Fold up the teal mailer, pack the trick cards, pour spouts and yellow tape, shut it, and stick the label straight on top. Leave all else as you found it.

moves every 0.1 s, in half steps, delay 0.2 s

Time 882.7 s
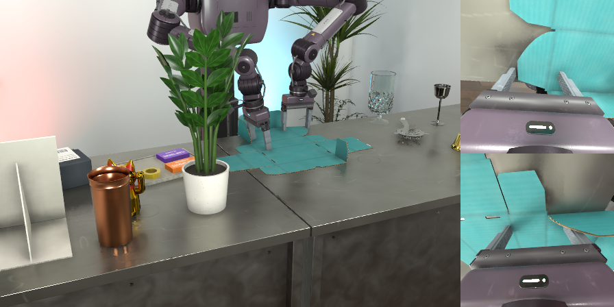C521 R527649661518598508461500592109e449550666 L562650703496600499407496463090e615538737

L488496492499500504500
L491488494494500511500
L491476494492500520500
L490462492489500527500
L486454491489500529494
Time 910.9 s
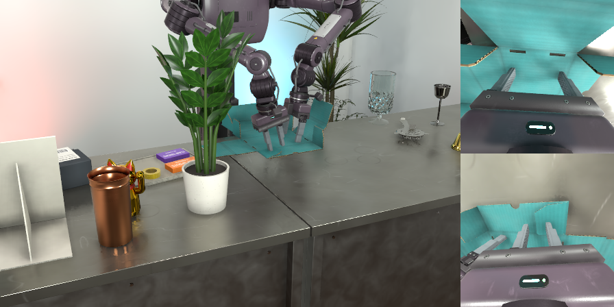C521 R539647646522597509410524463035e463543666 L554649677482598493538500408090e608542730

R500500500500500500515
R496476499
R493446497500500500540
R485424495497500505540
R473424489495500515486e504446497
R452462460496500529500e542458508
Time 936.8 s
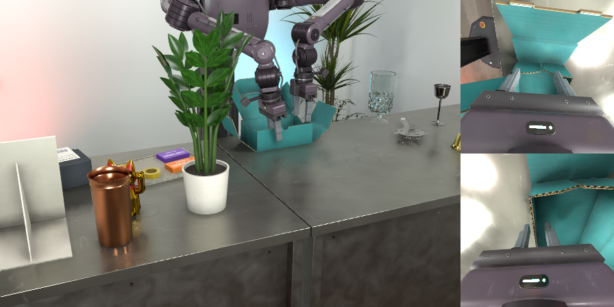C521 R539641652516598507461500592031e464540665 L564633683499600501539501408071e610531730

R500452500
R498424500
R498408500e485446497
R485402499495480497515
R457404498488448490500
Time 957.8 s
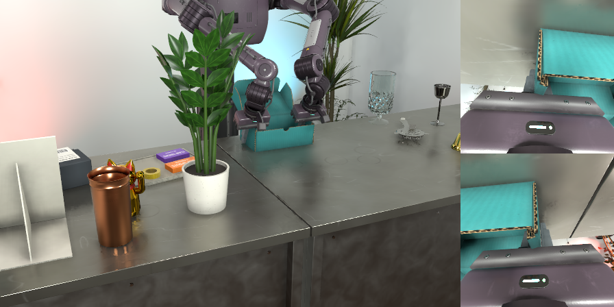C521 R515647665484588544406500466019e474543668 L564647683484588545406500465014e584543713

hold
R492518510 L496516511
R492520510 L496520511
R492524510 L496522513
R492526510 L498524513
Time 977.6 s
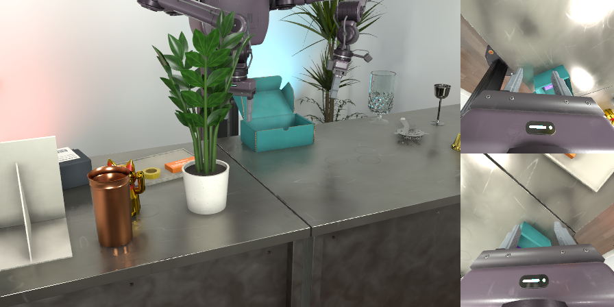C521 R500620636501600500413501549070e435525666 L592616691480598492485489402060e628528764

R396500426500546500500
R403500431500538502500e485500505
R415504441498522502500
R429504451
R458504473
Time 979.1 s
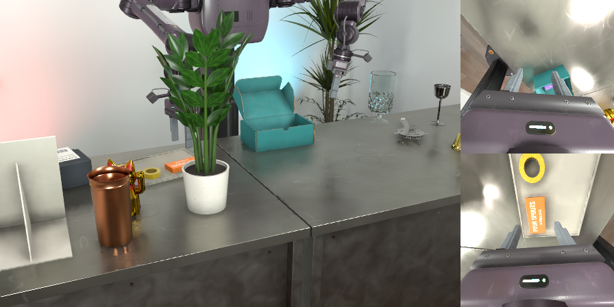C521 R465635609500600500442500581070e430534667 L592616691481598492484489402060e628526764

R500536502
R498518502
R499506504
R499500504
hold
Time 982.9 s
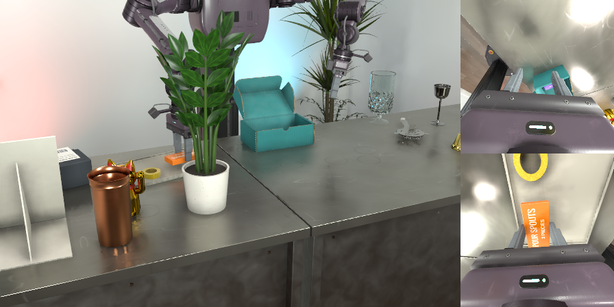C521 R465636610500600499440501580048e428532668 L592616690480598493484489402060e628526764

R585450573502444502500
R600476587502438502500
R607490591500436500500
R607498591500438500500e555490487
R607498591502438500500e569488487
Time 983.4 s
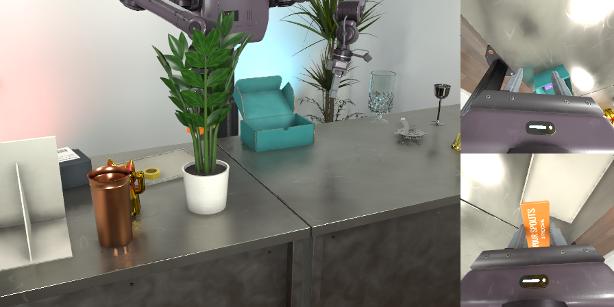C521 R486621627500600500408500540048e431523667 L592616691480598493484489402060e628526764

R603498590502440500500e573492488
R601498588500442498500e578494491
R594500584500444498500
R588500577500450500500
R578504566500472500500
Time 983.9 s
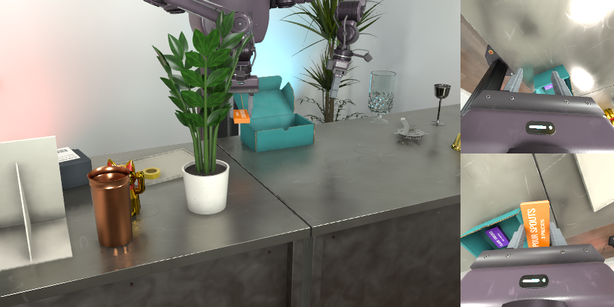C521 R515621652500600500402500483048e450520665 L592616691480598492484489402060e628527764

R564506557
R533504534
R508500511502500498500
hold
hold
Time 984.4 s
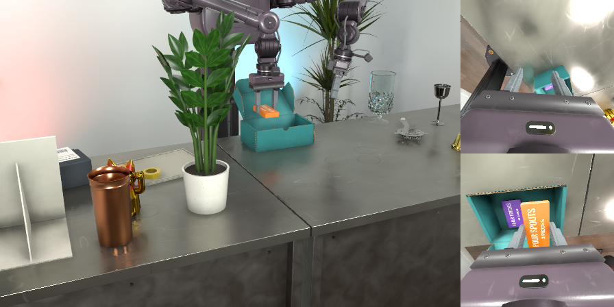C521 R532622666500600500406500465048e463522666 L593616691480598492485489402060e628527764

hold
hold
hold
R496498501
hold
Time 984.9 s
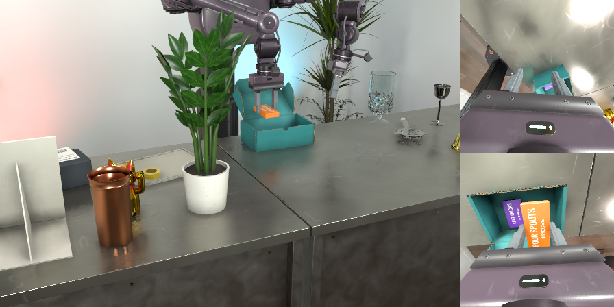C521 R532622666500600500406501465048e463522666 L592616691480598492484489402060e628527764

R496500499
hold
hold
R494524501
R492554502
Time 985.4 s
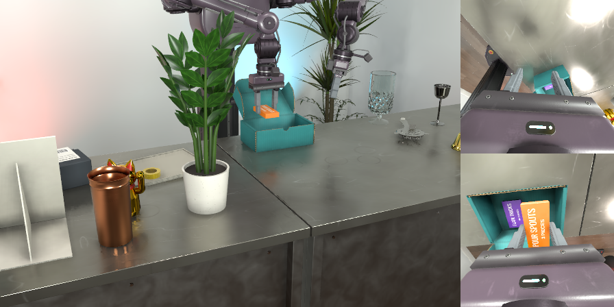C521 R531622666500600500406501465048e463522666 L592616691480598492484489402060e628527764

R494578501e520542500
R498590500e527546501
R498582502
R496564503
R496538501
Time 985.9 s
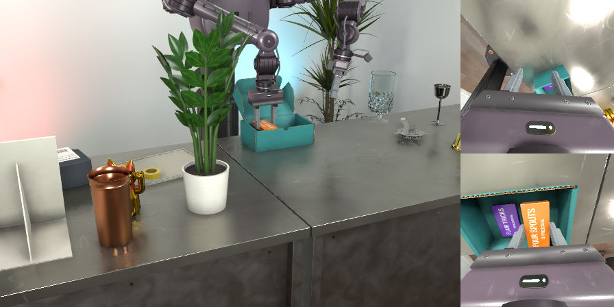C521 R531640666500600501406500465048e468533666 L592615691480598492484489402060e628526764

R496516503498500500513
R496504503
hold
hold
hold
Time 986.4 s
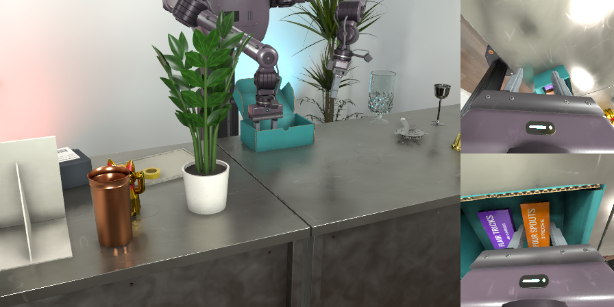C521 R531648666500600500406500465048e469537666 L592616691480598492484489402060e628526764

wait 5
R496498501
hold
hold
hold
R496460501
R496420499
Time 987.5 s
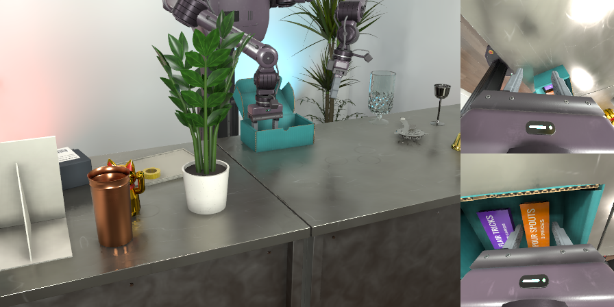C521 R531648666500600500406500465061e469536666 L592616691480598492484489402060e628526764

R489400494500504498500
R475400485498510500510
R448418461496518501500
R419444438494524501513e425462500
R399472422492528500500e417476504
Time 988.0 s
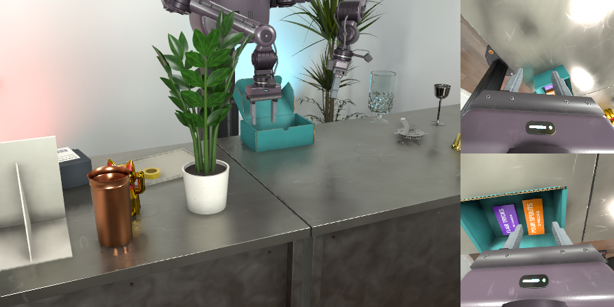C521 R527626662500600498405500470061e457523665 L592616691480598492484489402060e628526764

R392488415492530500500
R390496413492530502500
R388500414492530502500
R388500414492530502500
R390498413492530502500e448500516
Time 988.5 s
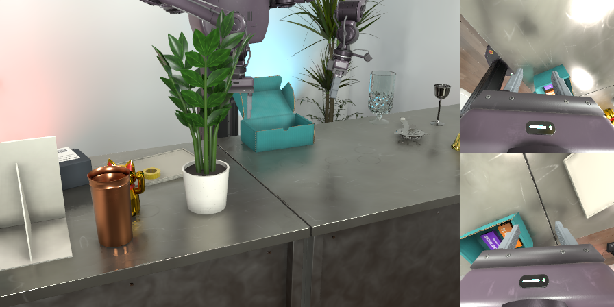C521 R499621640499600491400498498074e434520667 L592615691480598492484489402060e628527764

R390498413490530500500e460500514
R392498415490528500500
R395498419492528502500
R399500422492528502500
R408498426492522502500
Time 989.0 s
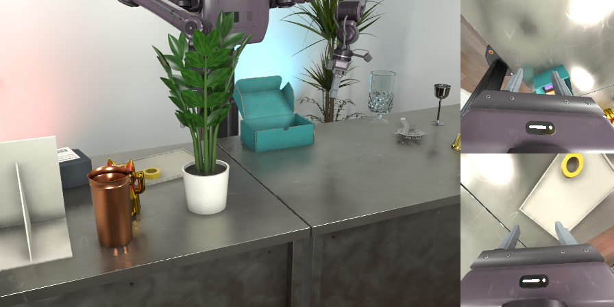C521 R469621615495599485403499526074e421522671 L592615691480598492484489402060e628527764

R413500431494518501500
R423502440
R436504451
R462502473498500500500
hold
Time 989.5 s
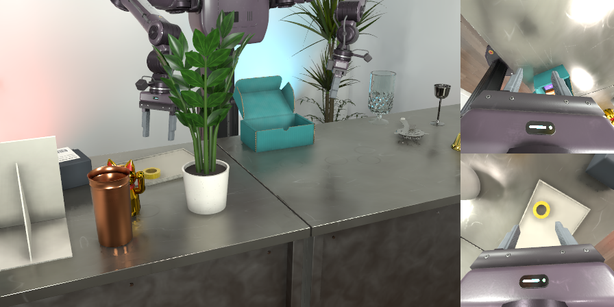C521 R445621595492598482409500541074e421525671 L592615691481598492484489402060e628527764

R501498504
hold
hold
hold
R503498504
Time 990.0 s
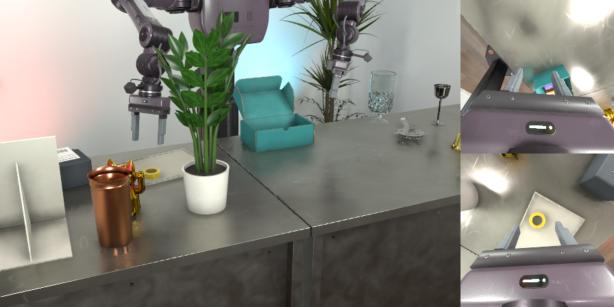C521 R442622593492598481409500541074e421526671 L592615691481598492484489402060e628527764

R503498506
R503498506
hold
hold
R498522502
R496550501
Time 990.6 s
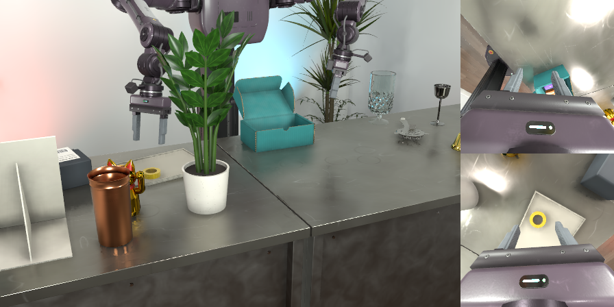C521 R442622593492598481409500541074e421526671 L592615691481598493484489402060e628527764

R496572501
R498582498
R498576500
R499558504
R501536504
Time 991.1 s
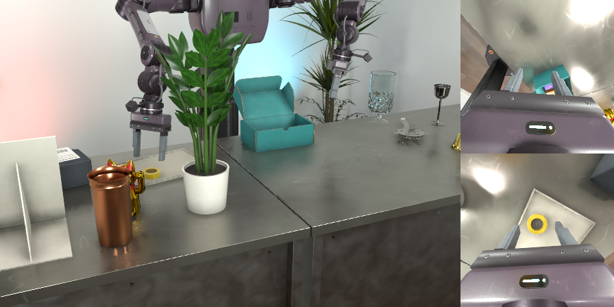C521 R442639592492598482409500541074e427536668 L592616691481598493484489402060e628527764

R501518504
R499506504
hold
hold
R500496502500500500497
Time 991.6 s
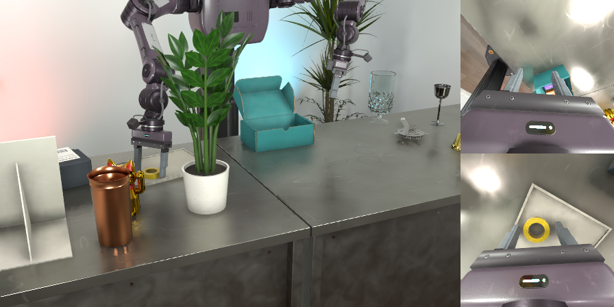C521 R442647592492598481409500541074e429540668 L592615691481598492484489402060e628527764

hold
R501498504
hold
hold
R501496504500500500497
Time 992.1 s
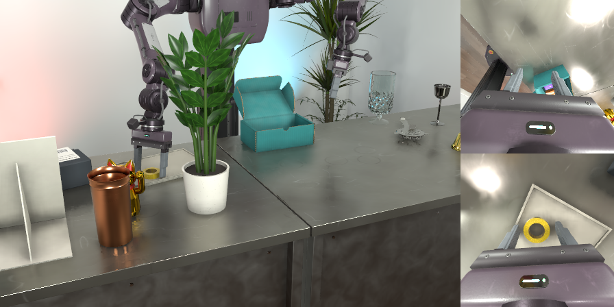C521 R442647592492598481409500541071e429540668 L592615691480598493484489402060e628527764

hold
R500498502500500500497
hold
R499498504498500500497
hold
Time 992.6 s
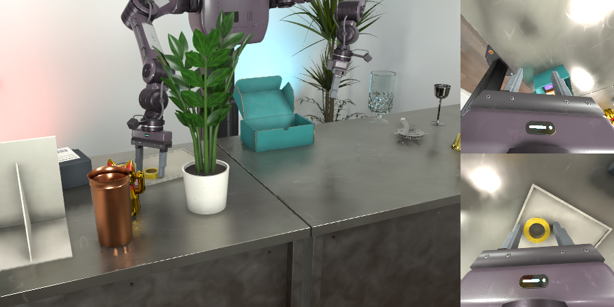C521 R442647592492598481409500541065e429540668 L592615691481598493484489402060e628527764

R499496504500500500497
hold
R500498502500500500497
hold
R501498504500500500497
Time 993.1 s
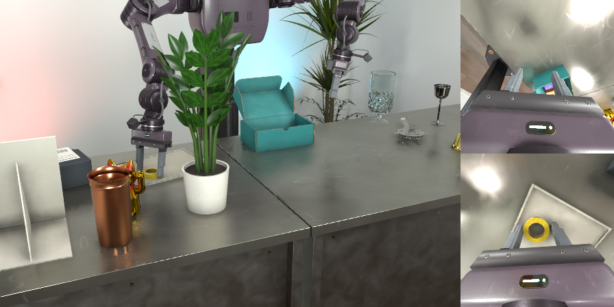C521 R442647592491598481409500541056e429540668 L592615691481598492484489402060e628527764

hold
R499498504500500500497
hold
R501498504500500500497
hold
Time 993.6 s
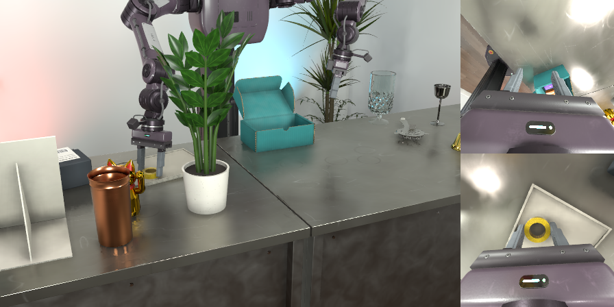C521 R442647592491598481409500541052e429540668 L592615691481598492484489402060e628527764

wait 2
R498458502
R501416504
R508396509500496500500
R520396521502490500497
R547414544506482499500
R578440566508474500500
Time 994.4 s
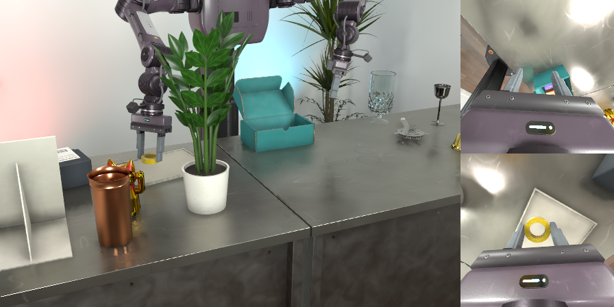C521 R443630593492598481408500539052e421529670 L592615691481598493484489402060e628527764

R597468579508472500500e510474498
R609486587510472500500
R614496592510470500500
R614498592508470498500
R612500594510470500500
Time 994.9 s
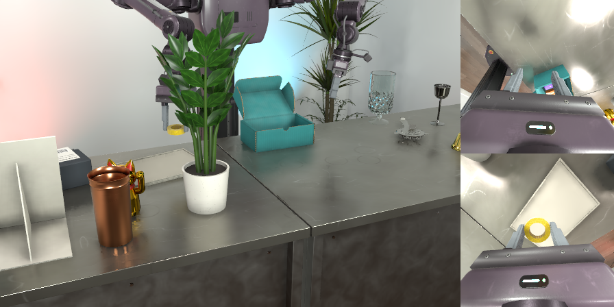C521 R467618612496599486401498515052e422522671 L592616691480598493484489402060e628527764

R614500594510470500500e565496477
R613500590510470498500e570490480
R609500589508470498500
R604498586508472498500
R600498583508474498500
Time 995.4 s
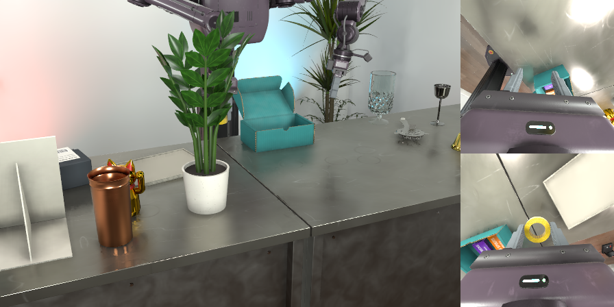C521 R498618637499600494401498486052e437520666 L592616691480598493484489402060e628527764

R592500578508478498500
R585500573506482499500
R577502562502490500500
R563506553
R535504532e542502504
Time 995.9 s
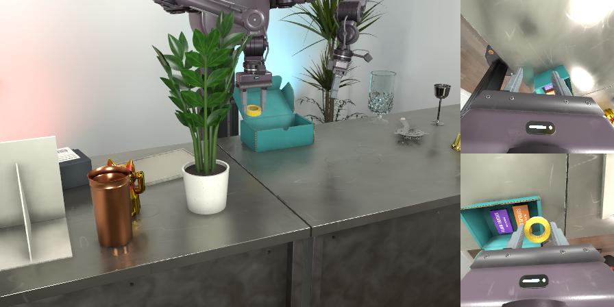C521 R525619659500600500406500465052e458522665 L592616691480598492484489402060e628527764

R508502511
hold
R494500501
hold
hold
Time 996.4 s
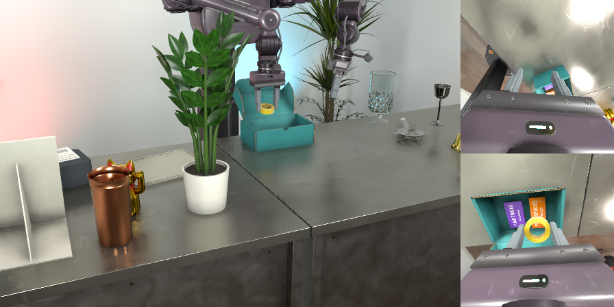C521 R532620664500600500406500465052e463522666 L592616691480598492484489402060e628527764

R498498500
hold
hold
R494498501
hold
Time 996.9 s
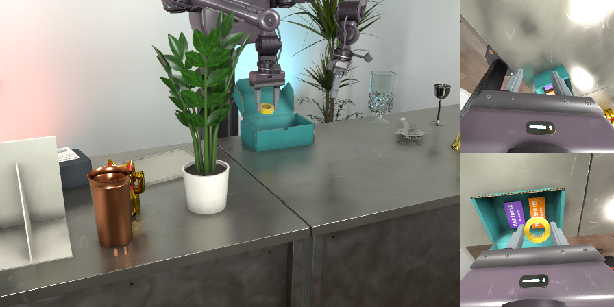C521 R532620664500600500406500465052e463522666 L592616691480598492485489402060e628527764

hold
R498522498
R497548496
R498570498
R498578500
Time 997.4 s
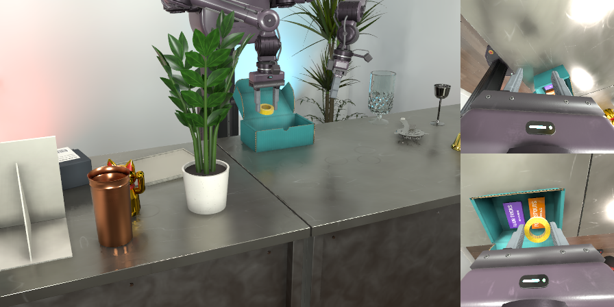C521 R531623664500600500406500465052e464525665 L592615691480598492484489402060e628527764

R496572503
R496556501
R496536503
R497520505
R497510505
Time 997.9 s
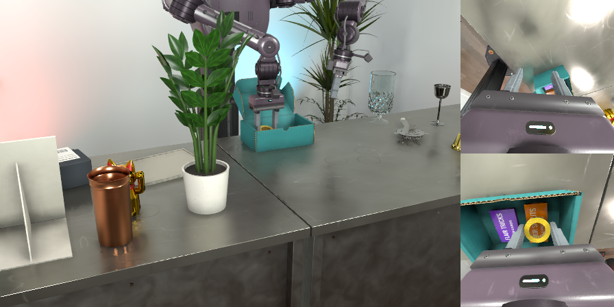C521 R531642664500600500406500465052e467535666 L592616691480598492484489402060e628527764

R496506503500500500513
hold
hold
hold
hold
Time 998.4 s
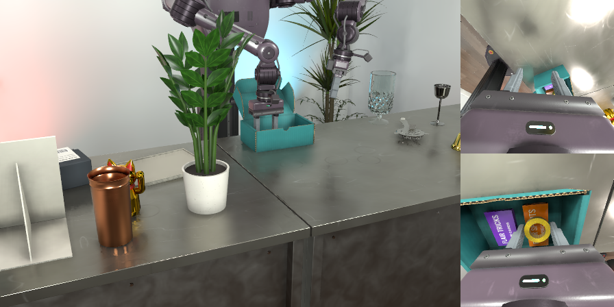C521 R531644664500600500406500465060e467537666 L592616691480598492484489402060e628527764

hold
hold
R496498503
R496476503500502498500 L489500494498508500500
R498434500500506498500 L472506483494520499500
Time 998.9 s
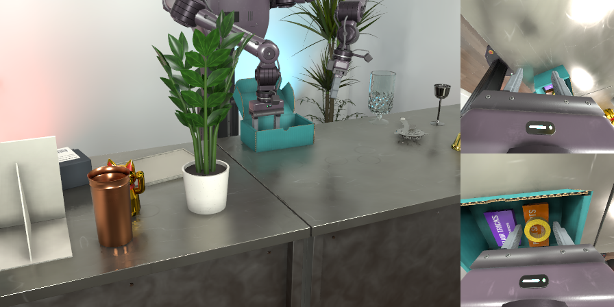C521 R531644664500600500406500465065e467537666 L592616691480598492484489402060e628527764

R498398498499526496500e473448495 L459510475487544498500
R496378501496560491500e456442496 L450512471480574500500
R496366503493584487500e453434501 L445514468474590501500
R497356505493596485500e463410511 L447516468471594499500
R493368526493598485540e477408519 L459522475477582498500
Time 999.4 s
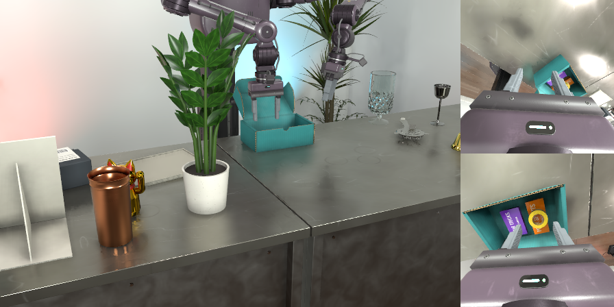C521 R531621664505600497400505496065e457523665 L583618684476597490445478419060e626527756

R487396560495592487540e485436517 L473528485484558499500
R483424583496586489540e499454515 L484528493488534500500
R480456598496580489540e520452519 L494514499494516501500
R478484606496574489531e539446525
R477496604497556493500e551440533
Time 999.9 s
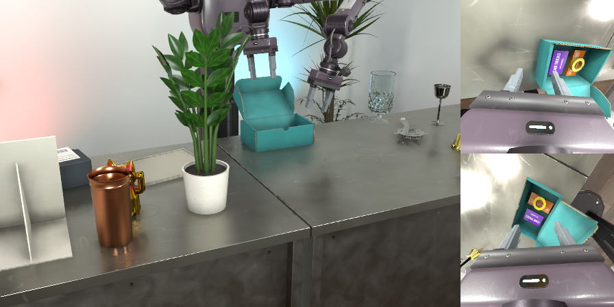C521 R528592677511598483435520573086e454503670 L575625679471595489411469467060e623528749

R479498602499532496500e551434543 L498498500
R483498571500516498500e534452536
R490500531e513482516
Re500498500
hold
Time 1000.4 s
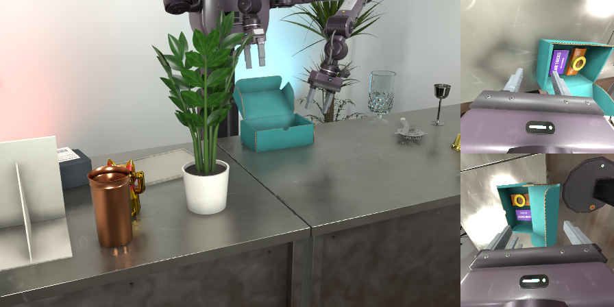C521 R523590701509597476467526591110e464490679 L575625679470595489411469467060e623528749

hold
hold
hold
hold
hold
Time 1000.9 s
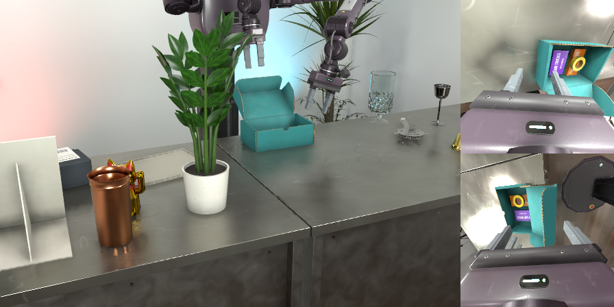C521 R523591701509597477467525591110e464490679 L575625679471595489411469467060e623528749

L496498499
hold
hold
hold
R500532500 L498504502
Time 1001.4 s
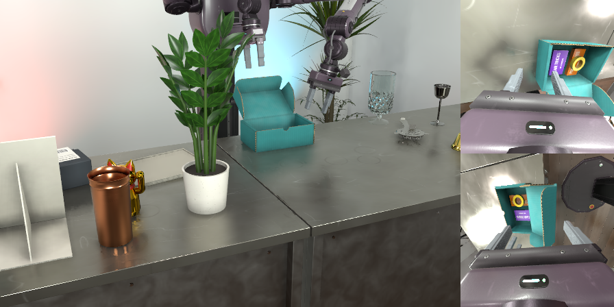C521 R523591701508597477467525591110e464490679 L575625679471595489411469467060e623528749

R501568496 L498510502
R501590496 L500518502
R500600498e545556481 L500524500
R498594500e542554488 L498524502
R498576500e531548490 L496520503
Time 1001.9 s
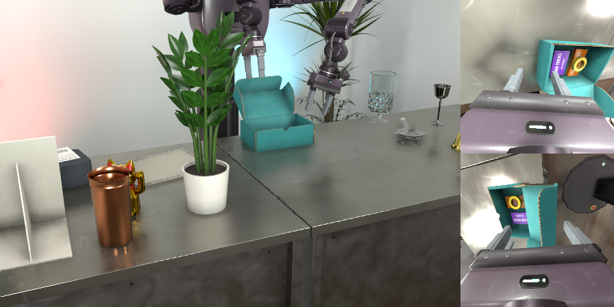C521 R524606700508597477466524591110e474501675 L575628679470595489411469467060e622530748

R502542487 L496518503
R505508475 L496516503
R508472468502500500500 L496516501
R510446468504500501500 L496514501
R514436457509500502500 L498510502
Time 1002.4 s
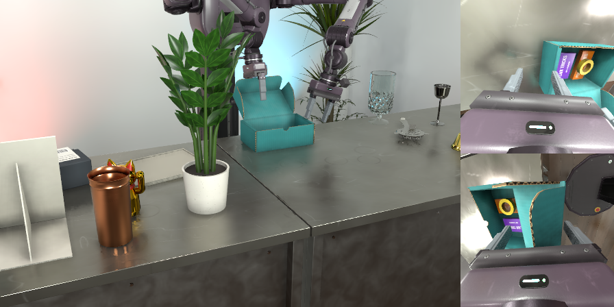C521 R526619696508597477466524591110e475506673 L575634679470595489411469467060e622533747

R520438443513500504500e453470501
R523452428518500507500e467480500
R526470422520500506500e487498498
R527494419520500506500
R526512422520500506500
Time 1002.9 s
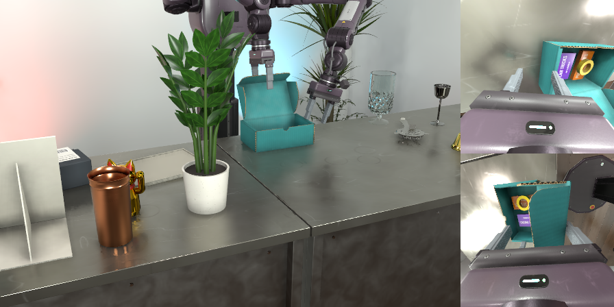C521 R531604680504599489465512593110e465500673 L575634679469594488411467468060e622533747

R523528430511500504500
R521538439
R516546454
R510552468
R502552481e522530498
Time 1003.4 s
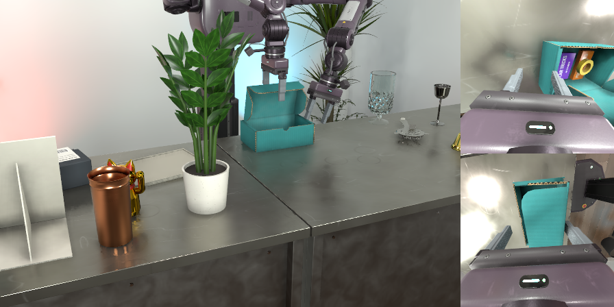C521 R539610661500600500465500594110e473508671 L575635679469594489411467468060e622533748

R499546494500500498482
R494532509
R490520520498500500463
R490512522
R490510520498500500482
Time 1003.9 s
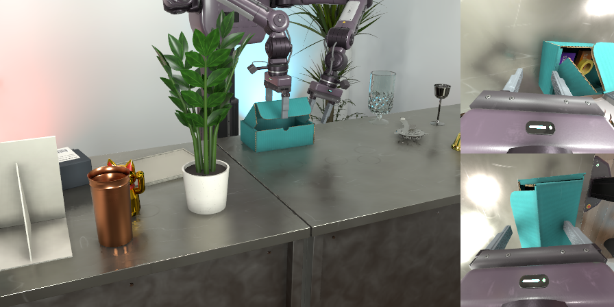C521 R539622659500600500465500594096e475514670 L575634679469594489411467468060e622533748

R492508514
R495508507
R496510503
R498512498500500500509
R501516494
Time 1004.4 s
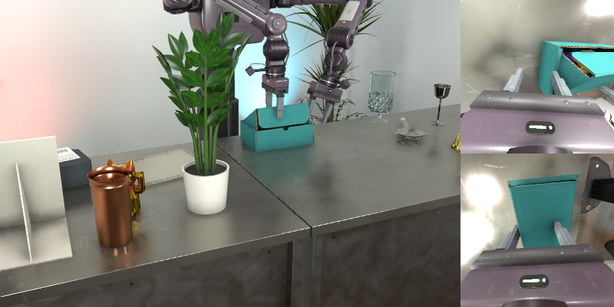C521 R538624662500600500465500594071e475515670 L575634679469594489411467468060e622533748

R502518489500500498517
R503518485
R502518487
R500520492
R499518494
